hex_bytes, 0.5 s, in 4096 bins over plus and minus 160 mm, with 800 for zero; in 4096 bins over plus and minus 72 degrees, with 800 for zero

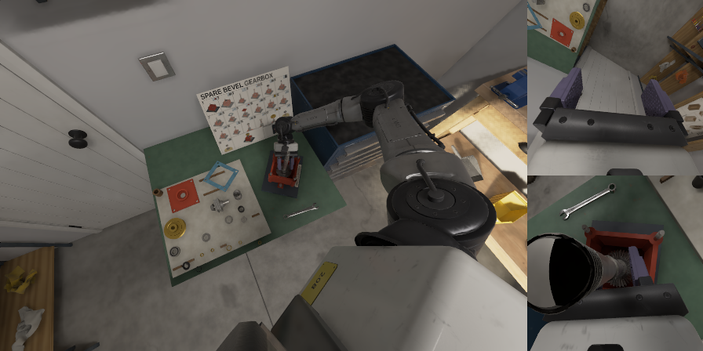R 96 706 330, 2 67 -74, -100 -1 -4, 41. L -508 194 -127, 0 100 0, -68 0 -74, 94. Base. Head -47 68. Camera 1627, 0 93 37, 100 0 0

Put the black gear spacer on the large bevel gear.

9A48096828008008008F2800800800800800800000800800800800800
